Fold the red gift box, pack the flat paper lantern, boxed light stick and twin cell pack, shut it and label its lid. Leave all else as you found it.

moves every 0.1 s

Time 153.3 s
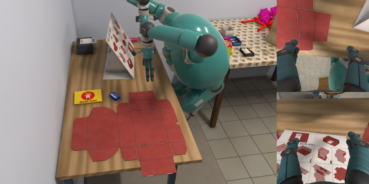C538 R508674615501600500519500402126t500425646i512574647m488574647e478627682 L512683535500600500482500598126t500575645i512426647m488426647e570622488

Rt500501500i500499500m500499500 Lt500499500i500501500m500501500
R500497500t500509500i500491500m500491500 L500497500t500491500i500509500m500509500
R500492500t500512500i500488500m500488500 L500492500t500488500i500512500m500512500
R500492500t500511499i500489499m500489499 L500492500t500489500i500511500m500511500
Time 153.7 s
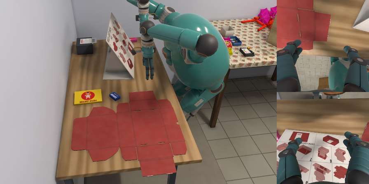C538 R508671615500600500519500402111t500435646i512563647m488563647e478627682 L512681535500600500482500598111t500565646i512436647m488436647e571622489

Rt500508499i500490499m500490499 Lt500492500i500511500m500511500
Rt500506500i500489500m500489500 Lt500494500i500511500m500511500
Rt500506500i500488500m500488500 L500500500t500494500i500511500m500511500
Rt500506500i500488500m500488500 Lt500494500i500511500m500511500
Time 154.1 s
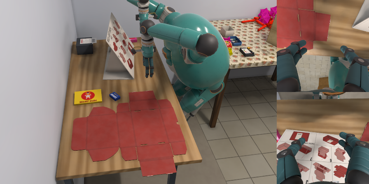C538 R508671615501600500519500402089t500444646i512550647m488550647e478626682 L512681535500600500482500598090t500556646i512449647m488449647e571622489

Rt500507500i500488500m500488500 Lt500493500i500511500m500511500
R500496500t500508500i500488500m500488500e498501497 L500496500t500492500i500511500m500511500e501496501
R501489500t500509500i500488500m500488500e496500495 L500489500t500492500i500512500m500512500e502488502
R501482500500500501500t500509500i500488500m500488500e496495494 L500481500500500501500t500491500i500512500m500512500e504479503
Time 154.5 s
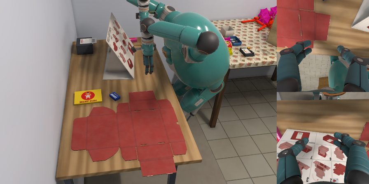C538 R509668615500600500519500402065t500453646i512535647m488535647e478627681 L512677535500600500482500598067t500547646i512463647m488463647e571619489

R501476500t500509500i500488500m500488500e499489495 L501476500t500491500i500512500m500512500e506473505
R501473500t500509500i500490500m500490500e501485496 L501473500t500491500i500512500m500512500e506472506
R500475500t500512500i500495500m500495500e502485498 L501475500500500500500t500489500i500506500m500506500e505473506
R500479500t500512500i500496500m500496500e503484500 L500478500t500488500i500505500m500505500e505472506
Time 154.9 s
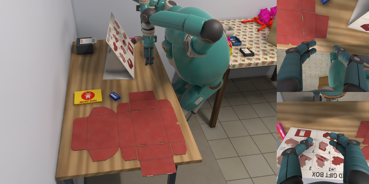C538 R509656615499600500519500402042t500466646i512525647m488525647e478620679 L512666535499600500482500598043t500535646i512475647m488475647e574608492

R500480500500500501500t500512500i500498500m500498500e504483501 L500480500500500501500t500487500e506471507
R501479500t500503499i500495499m500495499e505482501 L501479500t500496499i500505499m500505499e506470507
R501478500t500508497i500492498m500492498e506480502 L501478500t500492497i500508498m500508498e506468509
R500480500t500503500i500501500m500501500e507481503 L500479500t500497500i500499500m500499500e506467510
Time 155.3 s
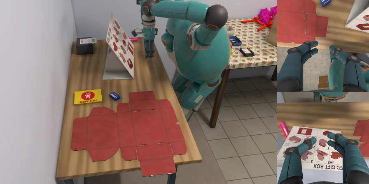C538 R509647615498600500518500402026t500476644i512519645m488519645e480612679 L512656535499600500482500598027t500525644i512481646m488481646e576594495

R500481501t500505500i500499500m500499500e507482503 L500481500i500497500m500497500e506467511
R500481500t500499501i500504501m500504501e509483504 L500481499t500500501i500496501m500496501e506467512
R500482500t500499501e510484504 L500482499499500500500e505466514
R499488500500500499500e510488505 L499487500e502466516
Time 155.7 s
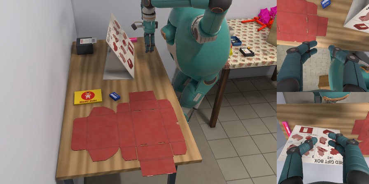C538 R509639615499600500519500402029t500476645i512522646m488522646e484605681 L513648535499600499482500598030t500524646i512477647m488477647e579579500

R497495500e508496504 L498495500500500499500e499474514
R497501500500500498500e502503501 L498502499501500498500
R498503500e499505499 L499504499
hold
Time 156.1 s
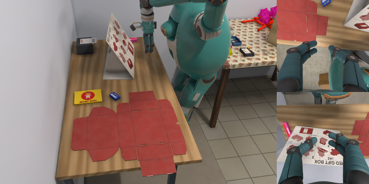C538 R508639615501600500518500402030t500476646i512523646m488523646e485605682 L512649535501600500482500598030t500524646i512477647m488477647e577573504

hold
hold
hold
B499502500
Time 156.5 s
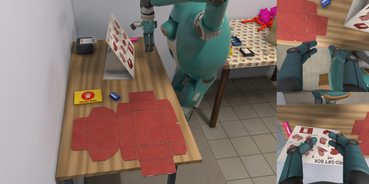C538 R508639615501600500519500402030t500476646i512523646m488523646e485604682 L512648535501600500482500598030t500524646i512477647m488477647e578573504

B499505500
B498507500
B497510499
B497513499
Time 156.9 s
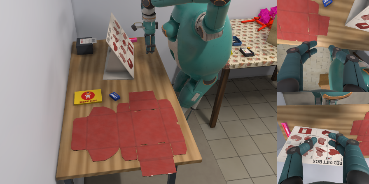C538 R510639612501600500518500402030t500476646i512523646m488523646e487604679 L513648532501600500482500598030t500524646i512477647m488477647e579573501

B496515499
B495517499
B494520499
B494522499
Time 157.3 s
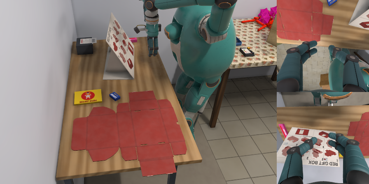C538 R514639605501600500518500402030t500476646i512523646m488523646e490604673 L517648525501600500483500598030t500524646i512477647m488477647e582573494

B494524499
R500500499 B493526498
B492529498
B492530498
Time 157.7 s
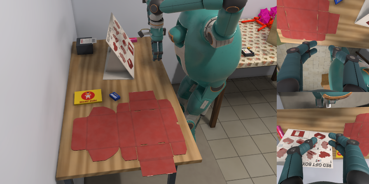C538 R519639594501600500518500402030t500476646i512523646m488523646e496604662 L522648514501600500483500599030t500524646i512477647m488477647e586573484

B491532498
B491533498
B491535498
B490536498
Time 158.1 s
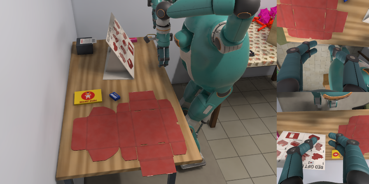C538 R525639580501600500517500401030t500476646i512523646m488523646e502604649 L527648500501600500484500599030t500524646i512477647m488477647e592573470

B490537498
B490537498
B489538498
B489539498
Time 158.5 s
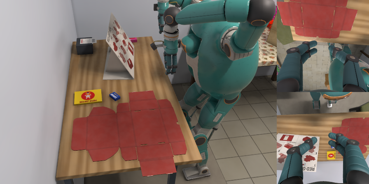C538 R532639565501600500516500401030t500476646i512523646m488523646e510604634 L534648485501600500484500599030t500524646i512477647m488477647e599573455

B489540498
B489540497
B489540497
B489540498
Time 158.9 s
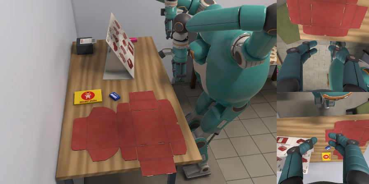C538 R540639549501600500516500401030t500476646i512523646m488523646e518604619 L541648469501600500485500599030t500524646i512477647m488477647e605573438

B490539498
B490538498
B490538498
B490537498
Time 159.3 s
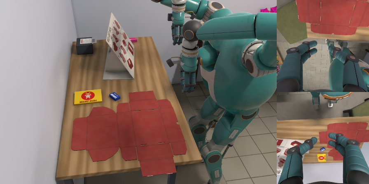C538 R547639534501600500515500401030t500476646i512523646m488523646e526604603 L548648453501600500486500599030t500524646i512477647m488477647e612573422

B490536498
B490535498
B491533498
B491532498
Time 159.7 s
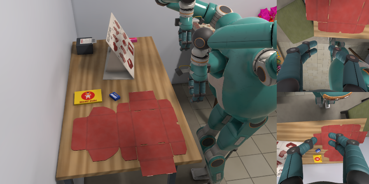C538 R553639520501600500514500401030t500476646i512523646m488523646e532604589 L554648439501600500486500599030t500524646i512477647m488477647e617573408

B492531498
B492528498
B493526498
B493524499
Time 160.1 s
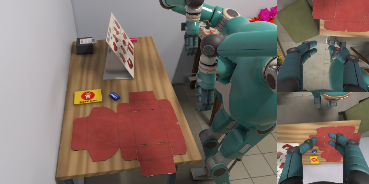C538 R558639508501600500514500401030t500476646i512523646m488523646e538604578 L558648428501600500487500599030t500524646i512477647m488477647e622573396

B494522499
B494520499
B495518499
B496516499
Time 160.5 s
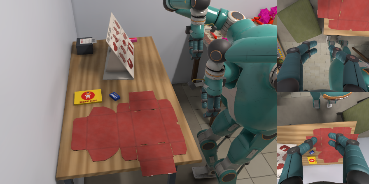C538 R562639500501600500514500401030t500476646i512523646m488523646e542604569 L562648420501600500487500599030t500524646i512477647m488477647e625573387

B497513499
B497510499
B498507500
B499505500
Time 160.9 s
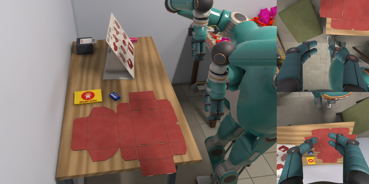C538 R564639497501600500513500401030t500476646i512523646m488523646e544604565 L563648416501600500487500599030t500524646i512477647m488477647e627573383

hold
hold
hold
hold
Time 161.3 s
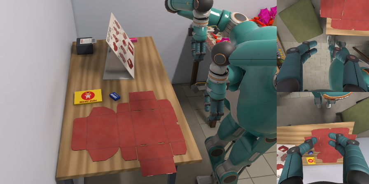C538 R563639497501600500513500401030t500476646i512523646m488523646e544604564 L563648416501600500487500599030t500524646i512477647m488477647e627573382

hold
hold
hold
L500500501501500500500
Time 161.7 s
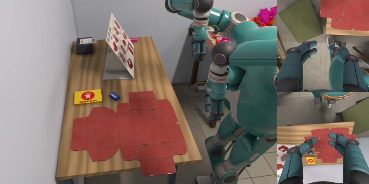C538 R563639497501600500513500401030t500476646i512523646m488523646e544604564 L563648416501600500487500599030t500524646i512477647m488477647e627573382

L499500503504500501500
L498500505507499502500
L497500506509499502500e504506492
L496500509512498503500e505507491
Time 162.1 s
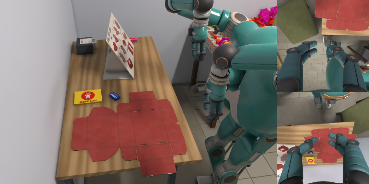C538 R564639497501600500513500401030t500476646i512523646m488523646e544604564 L562648419498599512486488598030t500524646i512477647m488477647e628575379

L494498511515498504500e506511487
L492496512518497505500e507515484
L490494513521496506500e508518482
L488491513523496507500e509522480
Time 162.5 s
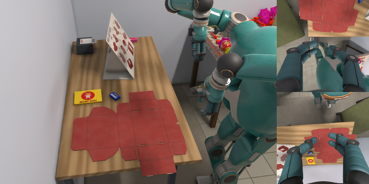C538 R563639497501600500513500401030t500476646i512523646m488523646e544604565 L558645425489591539484459590030t500524646i512477647m488477647e631581373

L486487512525495508500e510525479
L483483511527493509500e510529478
L479478508529491510500e510532478
L476476502530489510500e509535479
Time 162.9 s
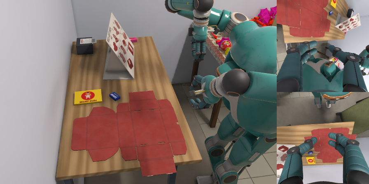C538 R564638497501600500513500401030t500476646i512523646m488523646e544604565 L549636430471565570483425563030t500524646i512477647m488477647e635593364

L474474496532487510500
L471472489533484510500e509544481
L469472480534482509500e507548482
L467476471534480507500e505551485
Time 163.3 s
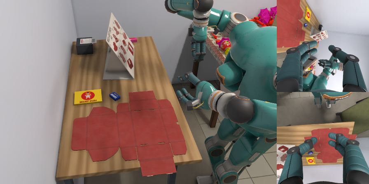C538 R564639497501600500513500401030t500476646i512523646m488523646e544605564 L535623424446520582485402514030t500524646i512477647m488477647e639611356

L466482464534479505500e501551489
L466494457534478501500e499555493
L466506455534477498500e499558496
L466520455533478494500e495558501
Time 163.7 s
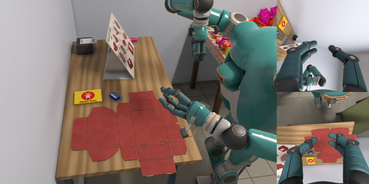C538 R563639497501600500513500401030t500476646i512523646m488523646e544604564 L520621404421484560488409460030t500524646i512477647m488477647e639634352

L467535459532480489500e491559506
L468548468531482484500e488558511
L466567480532484478500e484557515
L464576495532488472500e476551519
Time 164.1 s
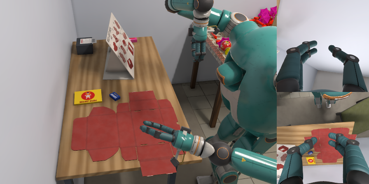C538 R564639497501600500513500401030t500476646i512523646m488523646e544604564 L504644391405486529483442420030t500524646i512477647m488477647e633659357

L463583513532493466500e468542521
L463589530532497459500e459532523
L470574538526500460500e456516519
L478554535520500463500
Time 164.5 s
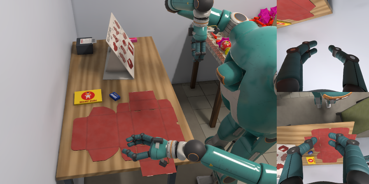C538 R563639497501600500513500401030t500476646i512523646m488523646e544604564 L490678404409528529468494405030t500524646i512477647m488477647e617672365

L486543532516500464500
L492530527513500467500e460482509
L498523523510499469500e464477507
L502516519508499470500e466477508
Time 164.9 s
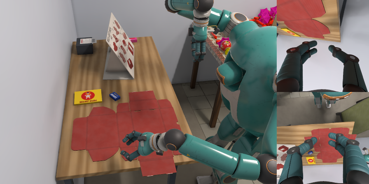C538 R564639497501600500513500401030t500476646i512523646m488523646e544604564 L488692416431562538474527407030t500524646i512477647m488477647e600666370

L505510518506499471500e468478509
L508504516504499474500e471477510
L510499514503498476500e475477510
L511494511502498478500e478477510
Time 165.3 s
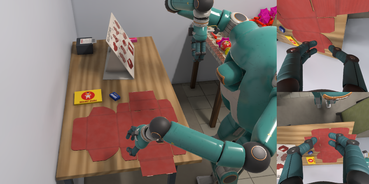C538 R564638497501600500513500401030t500476646i512523646m488523646e544604564 L492694423458581541489540409030t500524646i512477647m488477647e588656374

L513494509501499479500e480479509
L512490508501499481500e482479508
L511489506500498484500e485481508
L510487504500498486500e488483508
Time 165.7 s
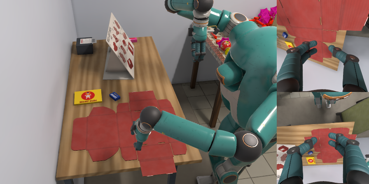C538 R563638497501600500513500401030t500476646i512523646m488523646e544604564 L498690426480589541502543410030t500524646i512477647m488477647e580647377

L510487503500499488500e490485507
L509490503499500490500e491487506
L507491502499499492500e493489505
L505492501500499493500e495492504
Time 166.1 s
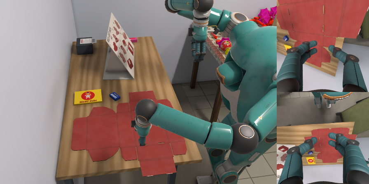C538 R563639497501600500513500401030t500476646i512523646m488523646e544604564 L502685427493591541509541409030t500524646i512477647m488477647e577642380

L503494501500500496500e496494503
L502498500499500498500
hold
hold
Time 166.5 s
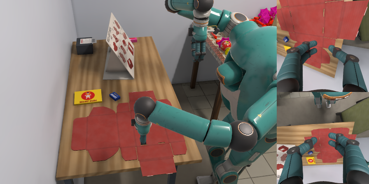C538 R564639497501600500513500401030t500476646i512523646m488523646e544604564 L503684427495592540510540409030t500524646i512477647m488477647e576640380

R498501500
R491507502498500500500e502501510 L499503499501500500500
R481514504496500501500e503503520 L499508498
R469522507494500501500e502514526 L498512498501500500500
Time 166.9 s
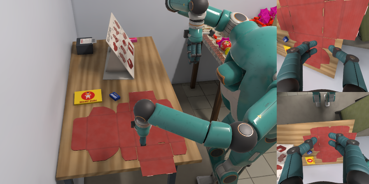C538 R558643497500600496514496401030t500476646i512523646m488523646e545605569 L502686426495591541510541409030t500524646i512477647m488477647e576641380

R461528509493499501500e501525528 L498516497501500500500
R458531510492499502500 L497516496501500501500
R457532510492500502500 L497517495501500501500
R457531509492500502500 L498516496502500500500
